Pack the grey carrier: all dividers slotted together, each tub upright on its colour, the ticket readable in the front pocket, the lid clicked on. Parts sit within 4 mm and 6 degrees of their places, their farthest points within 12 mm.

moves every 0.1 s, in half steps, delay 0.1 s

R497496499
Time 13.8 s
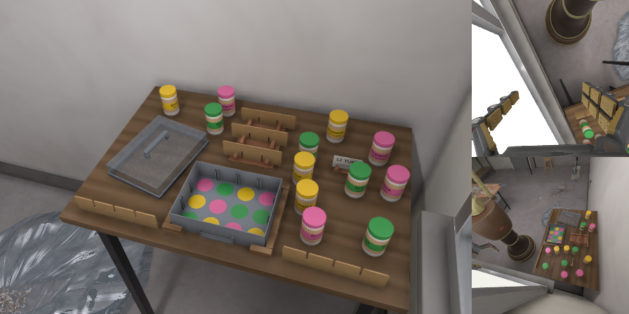C546 R552630270500600500422500562132e492479242

B501501500
B505503500
B511505500
B517508500
B522511500
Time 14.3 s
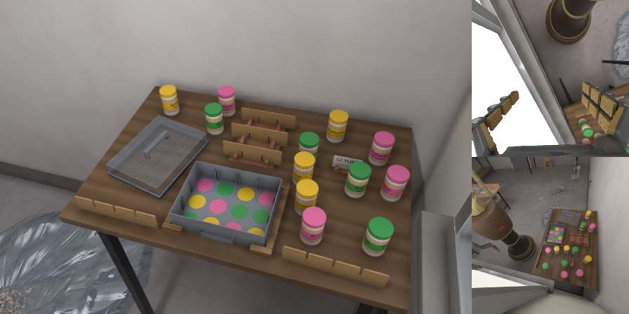C546 R552630272499600500422500562132e493479245

B527514500
B531516500
B535517500
B538518500
B540520500
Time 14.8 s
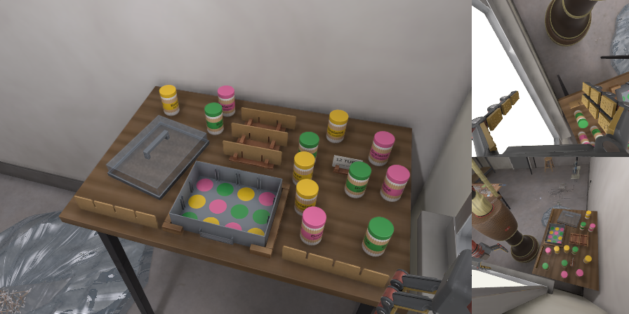C546 R556630290499600500422500562132e496479261

B541521500
B541521500
B541520500
B540520500
B538519500
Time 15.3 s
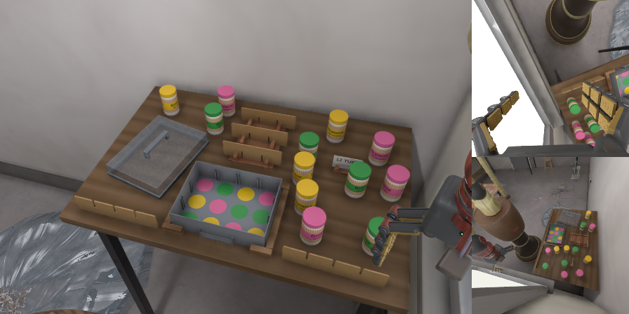C546 R561630314499600500422500562132e501479284

B535518500
B532516500
B528514500
B524512500
B519509500
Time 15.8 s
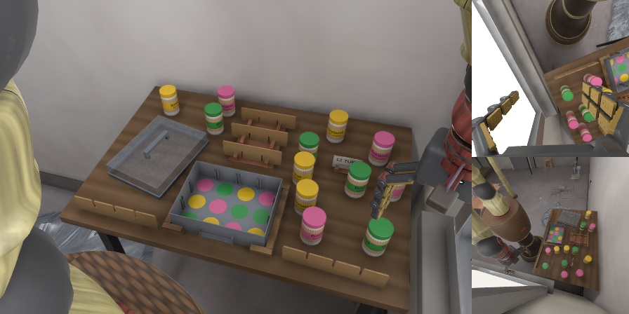C546 R565630332499600500422500562132e505478303

B513506500
B507504500
hold
hold
hold
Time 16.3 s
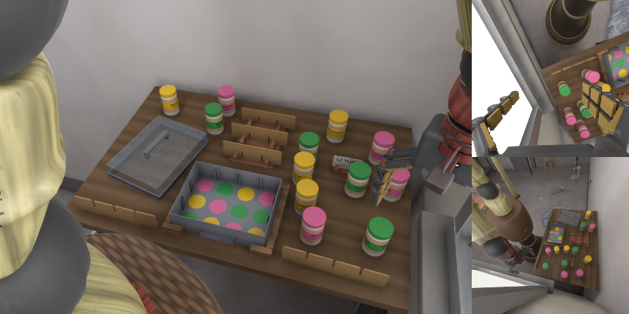C546 R565630337499600500422500562132e506478310

hold
hold
hold
hold
hold
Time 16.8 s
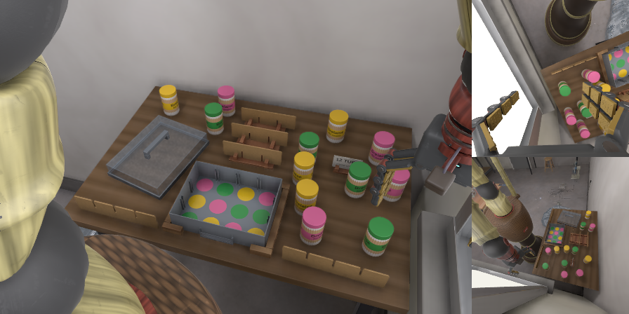C546 R566630338499600500422500562132e507479310

R491492501500506500500
R486490504500512500500
R476488507500522500500
R469490510500530500500
R464492510500536500500
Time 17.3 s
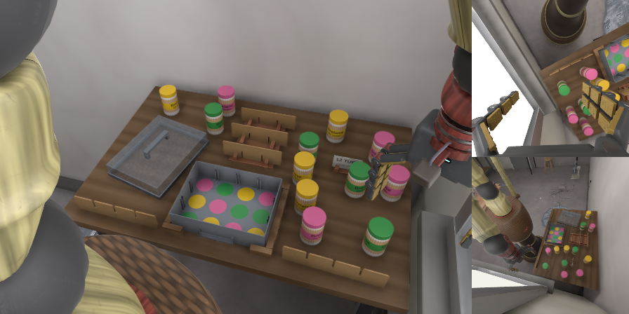C546 R563629339499600500430500571132e505478310

R462494511500536500500
R462494511502536499500
R462496511502538499500
R462496511500538500500
R463496513500538500500
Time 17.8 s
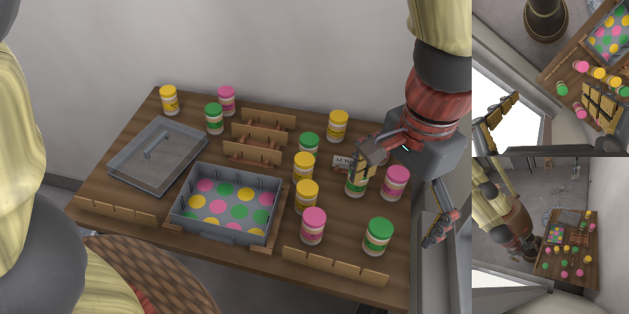C546 R553628342500600500458500591132e499475311

R462498511501536502500
R462502511501536502460
R464506510500538500460
R462512511500538500460
R462522511500536500500
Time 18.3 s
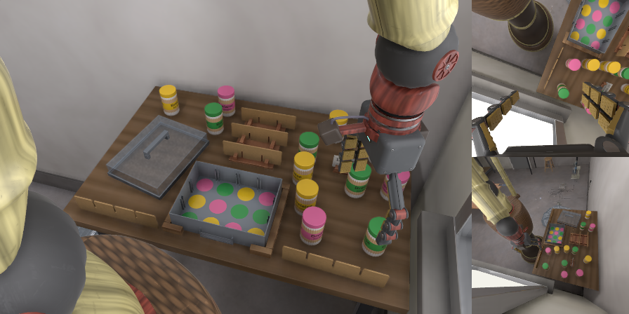C546 R544629345500600500491501600130e494474312

R462534511500536500460
R464554510501536502460
R466574509503536501460
R472590508502530499460
R477600505502522499460
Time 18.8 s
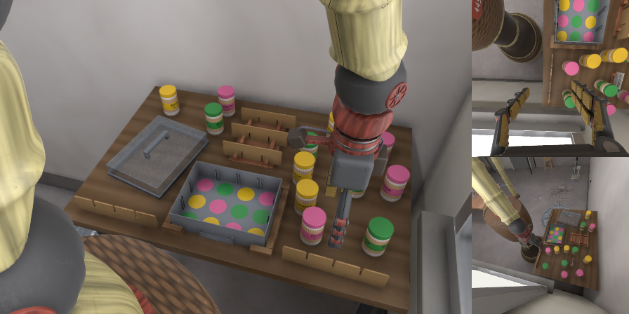C546 R535644348500600499525501597090e497479319

R485602502502514499460
R491594501502508499460
R494572499502502499460
R497546499502500499464
R499520498
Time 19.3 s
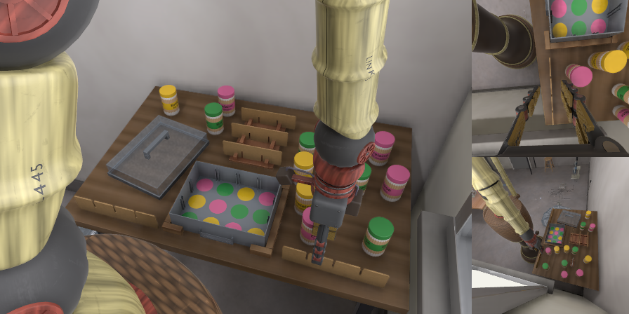C546 R532667349500600500534500594044e509496331

hold
R499496498500500500500
hold
hold
hold
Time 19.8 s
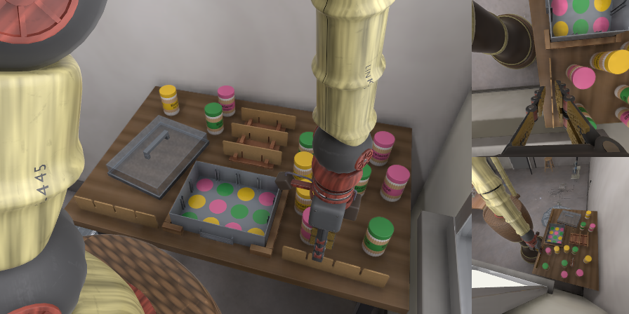C546 R532669349500600500534500594022e511499332

hold
hold
R498494497
hold
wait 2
R500512500
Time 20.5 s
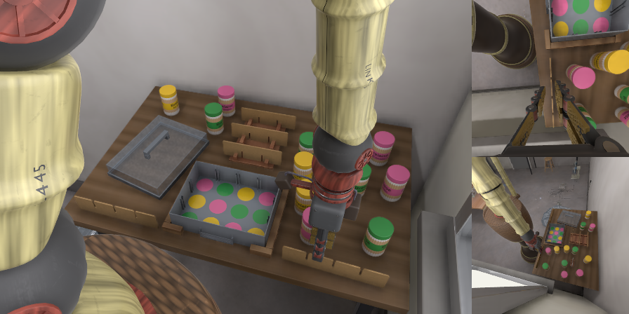C546 R532669349500600500534500594022e510498332

R501526502
R501536502
R503536501502500499478
R499530498
R498520497
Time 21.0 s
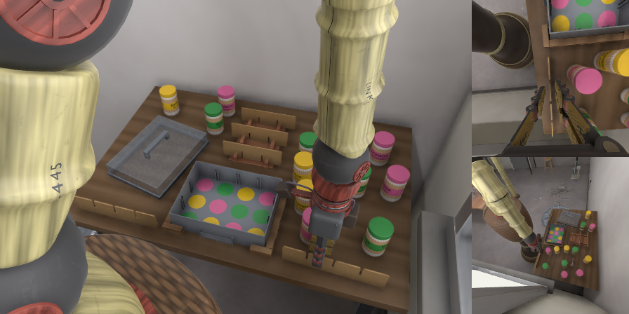C546 R533677350500600500534500594022e514505335

hold
hold
hold
hold
hold
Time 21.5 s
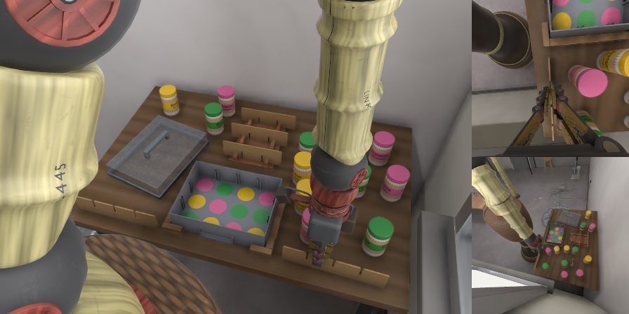C546 R532679349500600500534500594002e515507336

hold
R499480498
R497458499
R495432503
R487416510
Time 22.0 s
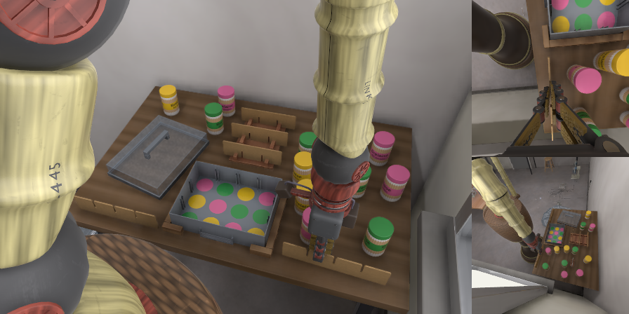C546 R532673350501600500534499594002e513504334

R467414527
R445424548
R429444564499498503500
R421462574
R416478577
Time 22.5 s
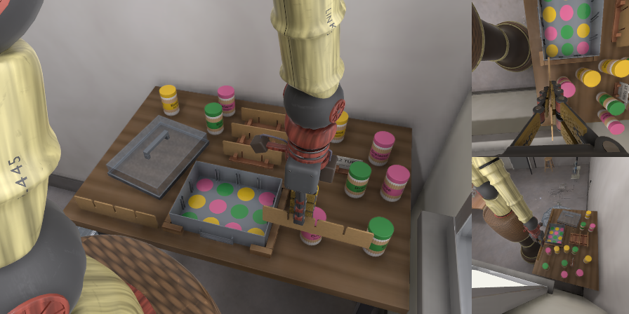C546 R520655361501600500533500594002e497488333

R416488577501498502500
R415494576
R415500576
R415504576501498502500
R415510576
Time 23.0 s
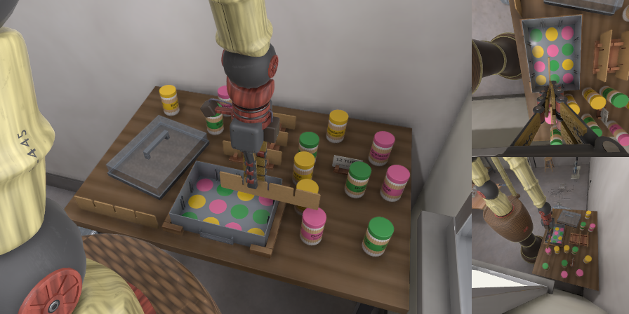C546 R499653381501600499532500595002e482487344

R420518572502498503500
R429526564
R452532544
R472532524
R490520506
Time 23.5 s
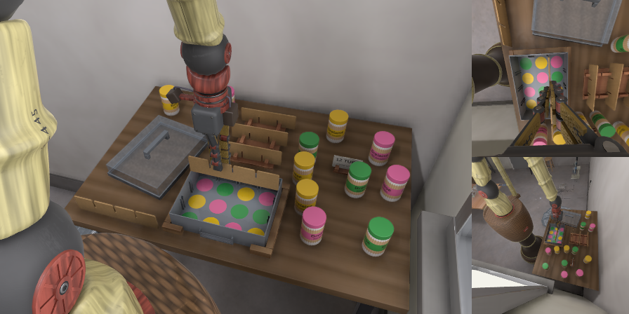C546 R482660397500600499531501595002e471494356

R497506499
hold
hold
R498502492500498500500
R496506490
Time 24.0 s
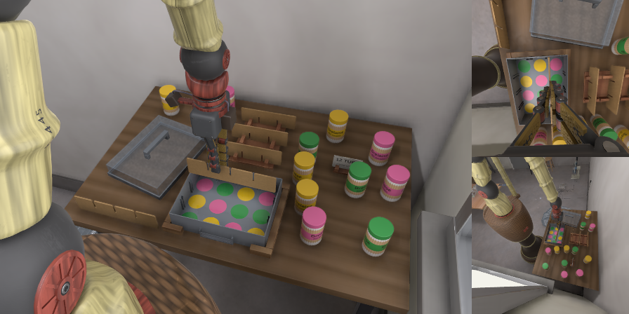C546 R481662398500600500531500595002e470496358

R496512490500498500500
R499514494
R500520496
R501524497
R501526497502500499500
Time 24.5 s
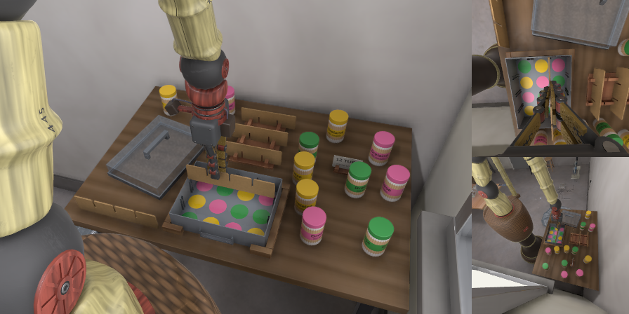C546 R480667396500600500530501596002e471499360

R501528497
R501528497
R501528497
R501528497
R501524497500500500516
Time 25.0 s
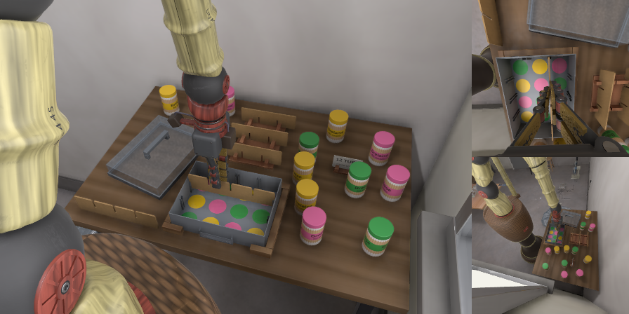C546 R481675396500600500530500596002e472505364

R501512497
R499502498
hold
hold
hold
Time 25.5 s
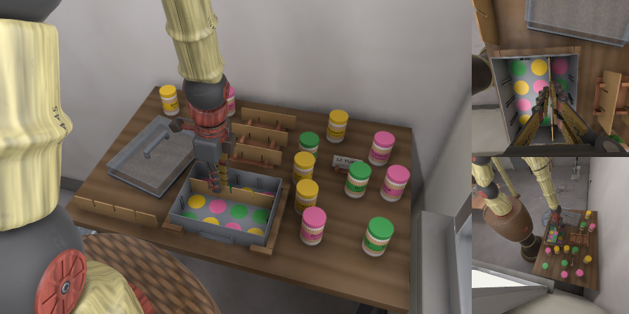C546 R480678397500600500530500596009e472509366

hold
hold
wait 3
R501480497
R501464497
R498458497
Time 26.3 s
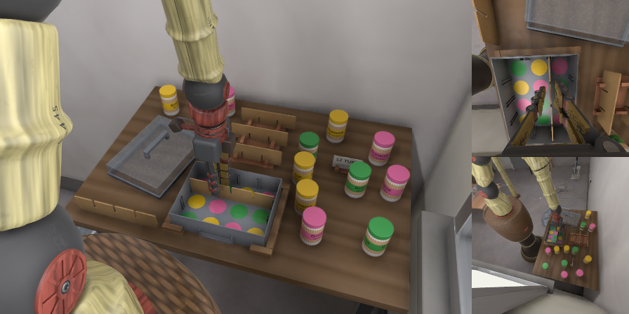C546 R480677397500600500530500596022e472508366

R489466493
R467474492
R442482489
R416490486
R400494482
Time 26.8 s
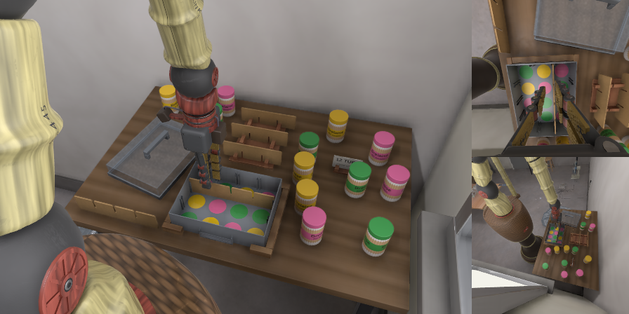C546 R474669396500600500530500596022e467501362

R391496480
R392496481
R392498481
R392496481
R392496481
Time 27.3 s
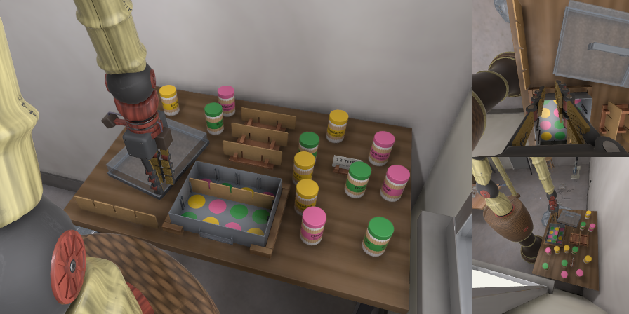C546 R447669391501600500530500596022e447499361

R392498481
R397498481499502503500
R405496483
R427496488
R450496491
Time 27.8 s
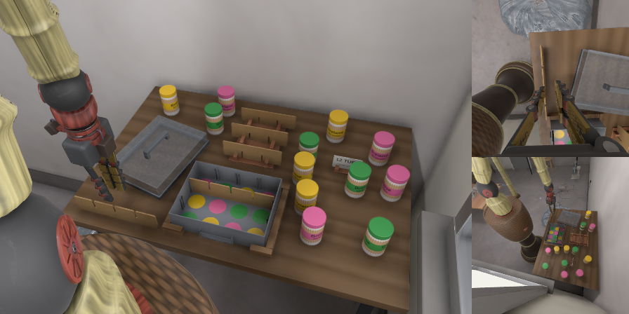C546 R420669387501600500530500595022e428499358

R475498494
hold
R502498499501500502500
hold
R501496497
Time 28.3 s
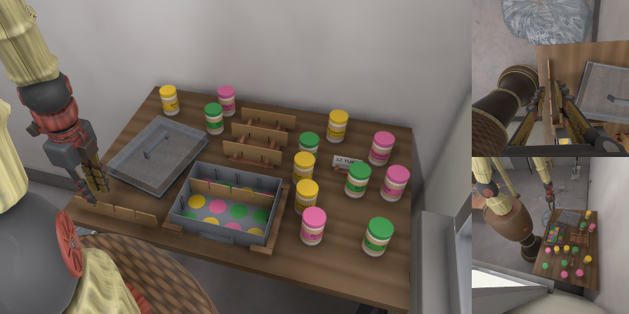C546 R413669387500600500530500595022e424500357

hold
hold
hold
R501496494
hold
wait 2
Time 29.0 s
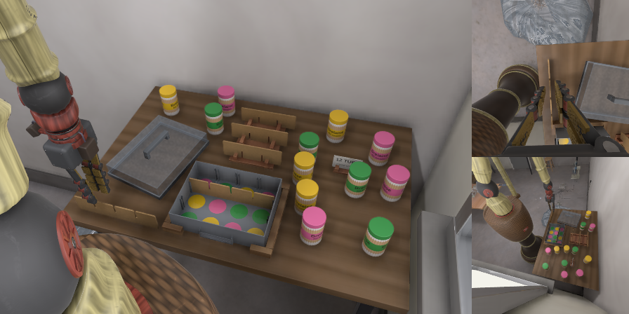C546 R413669386500600500530500595022e424500356

R502510496
R506524494
R505536492
R502536496500500500478
R501528497
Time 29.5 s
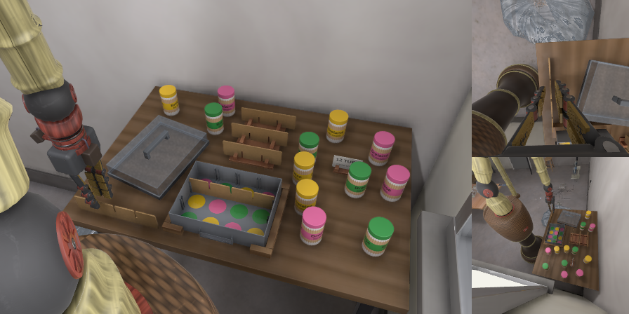C546 R414674385500600500530500595022e423504359

R501518497
R501508497
hold
hold
hold
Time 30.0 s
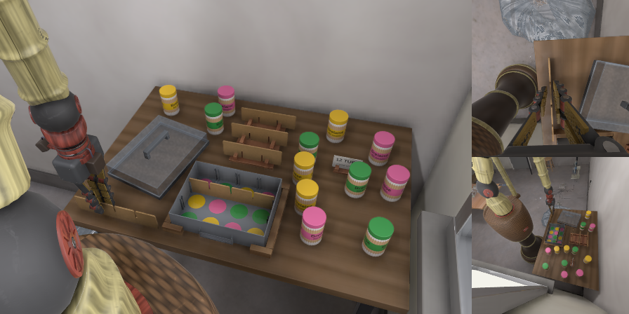C546 R414679385500600500530500595010e422508362

hold
hold
R501478497
R501458497
R506434499
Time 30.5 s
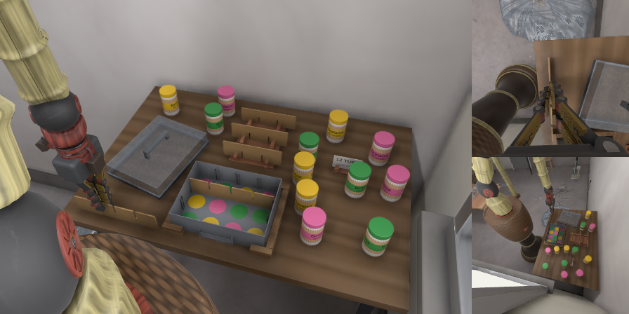C546 R414678385500600500530500595002e423507361

R518422496
R547432497
R577454495
R602478494
R613490497
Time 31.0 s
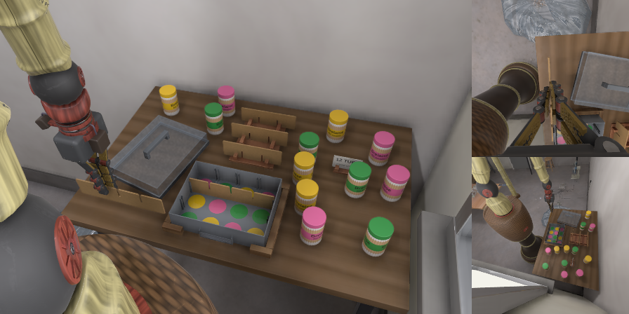C546 R423662385499600500530500595002e432494353

R618498493
R618498493501500497500
R617498492
R615498493
R612498492
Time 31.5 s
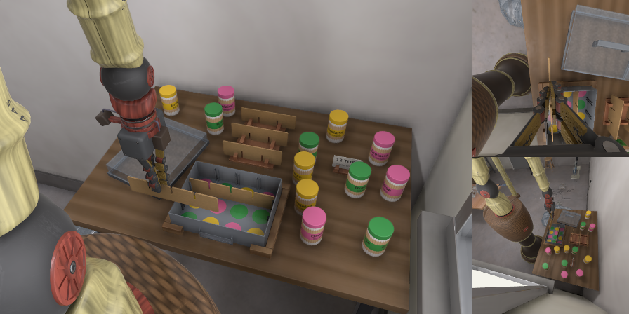C546 R453661384499600500530500595002e453492353

R606498494
R584498495
R556498496
R527498498
R508496498
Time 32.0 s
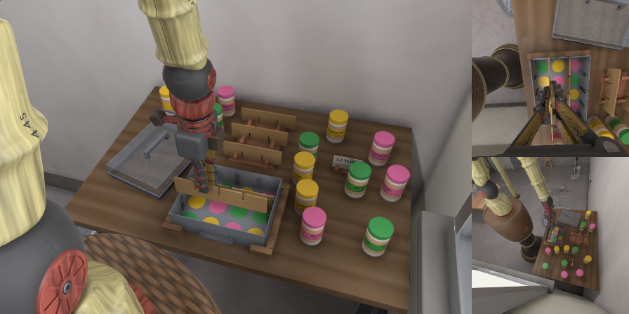C546 R476662383499600500530500595002e468493352

hold
hold
R499506498
R498514501500498500500
R498516501
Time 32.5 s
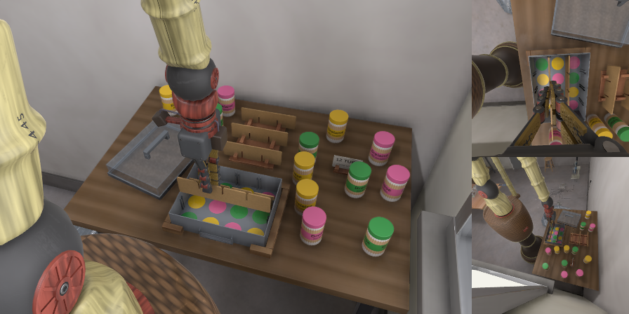C546 R477662383500600500530500595002e469493352

R497514499
R500518496
R500524496
R501528497
R501528497
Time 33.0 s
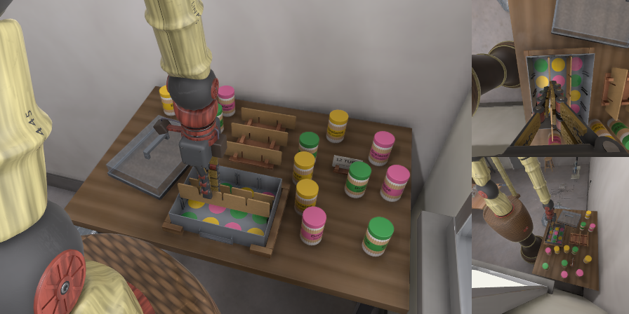C546 R477668384500600500529500596002e469498356

R501528497
R501528497
R501528497
R501524497502500499516
R500514496
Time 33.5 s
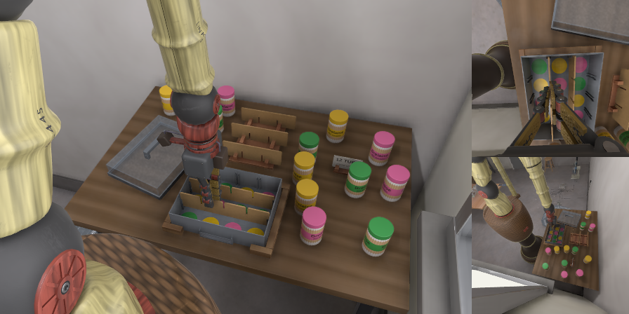C546 R477676384500600500529500596002e471505361

hold
hold
hold
hold
hold
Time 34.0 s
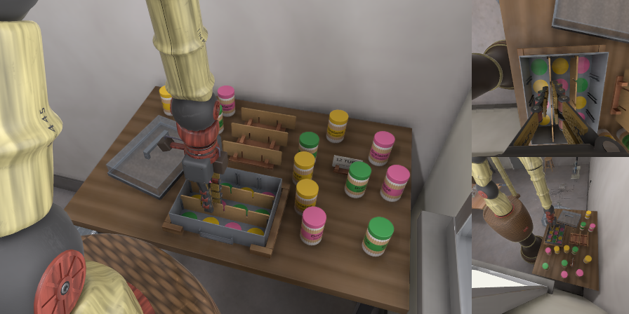C546 R477678384500600500529500596012e471507362

Re508502516
hold
hold
hold
hold
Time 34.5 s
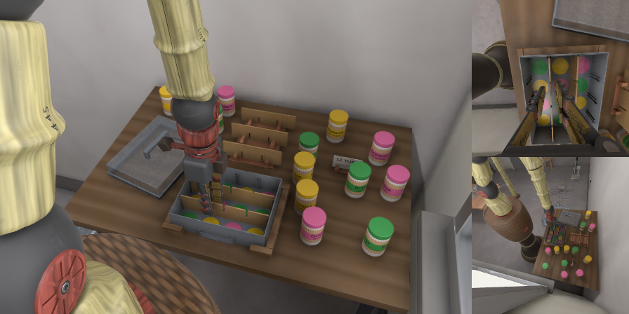C546 R477678384500600500529500596022e471506363

hold
hold
hold
hold
hold
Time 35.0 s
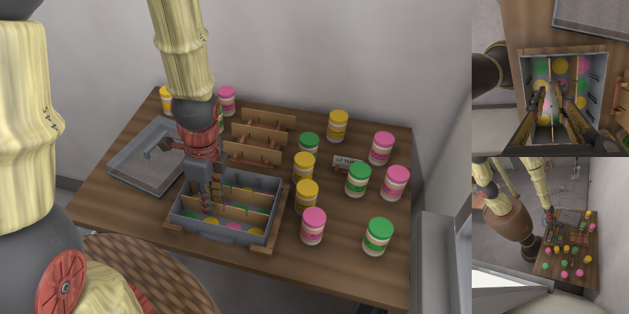C546 R477678384500600500529500596022e471506363

hold
hold
hold
hold
hold
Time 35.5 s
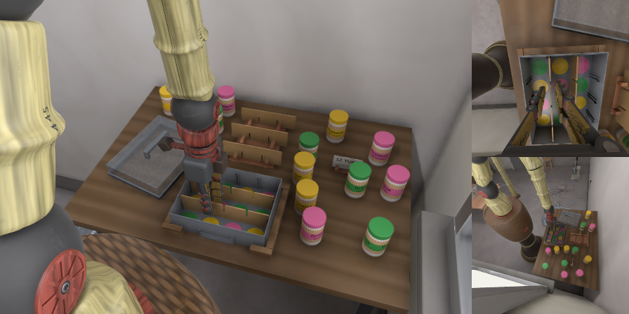C546 R477678384500600500529500596022e471506363

hold
R501480497
R500462500
R503454505
R509458511
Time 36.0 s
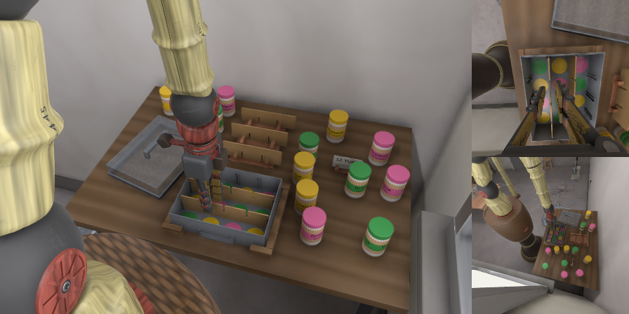C546 R477675384501600500529499596022e470503361

R524466539
R538476570
R549486587
R553492594
R553494594500502500500
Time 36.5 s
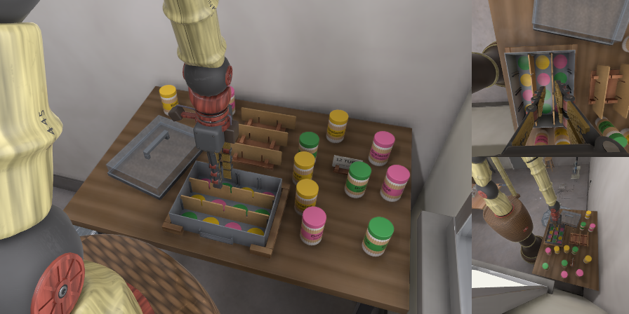C546 R484668397500600500529500596022e473501361

R552496592
R551496591
R548496586
R537496564
R523496542
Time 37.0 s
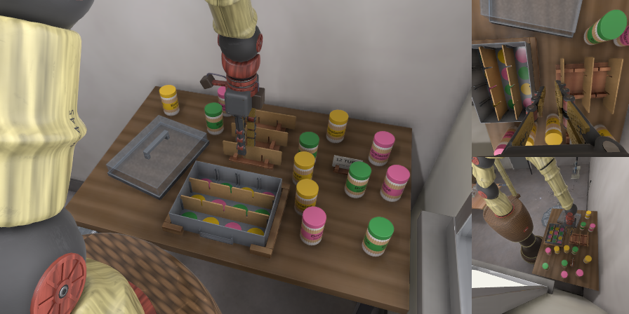C546 R497668422500600499530501595022e479510369

R511494519
hold
hold
hold
R502510496
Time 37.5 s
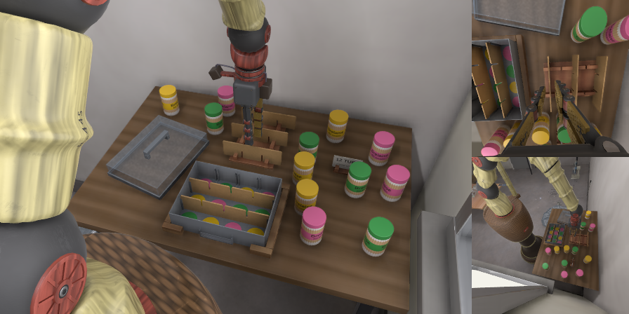C546 R501668428500600500530500595022e480512370

R501524494
R500536493
R501536494500502500478
R501530494
R501518497
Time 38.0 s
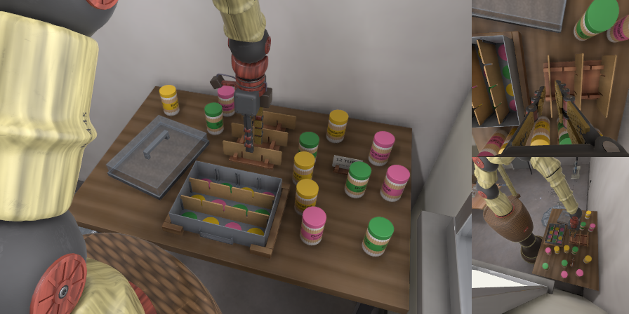C546 R501675427500600499531501595022e482517373

hold
hold
hold
hold
R501498497
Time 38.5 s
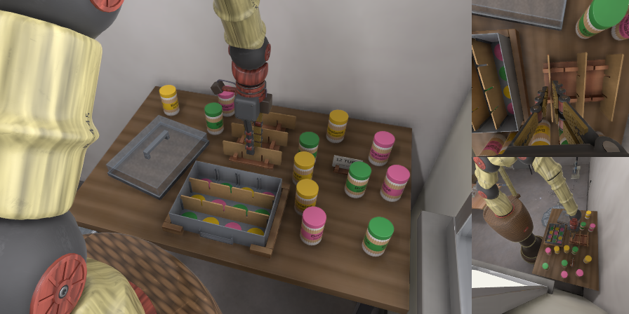C546 R501677427500600500531500595005e482519374

hold
hold
R501480497
R501462497
R500448496500498500500
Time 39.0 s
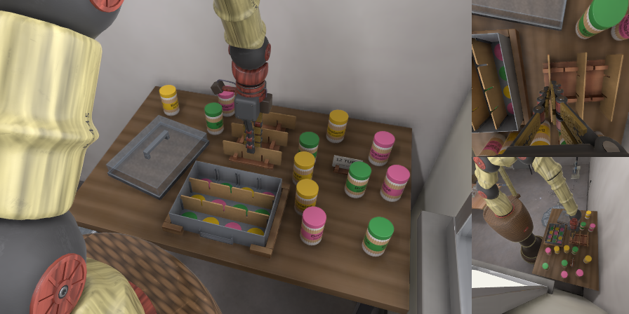C546 R501677427500600500531500595002e482518373

R499446491501494502500
R500454484500486500500
R500462477500478500500
R499474468500468500500
R499478463500464500500
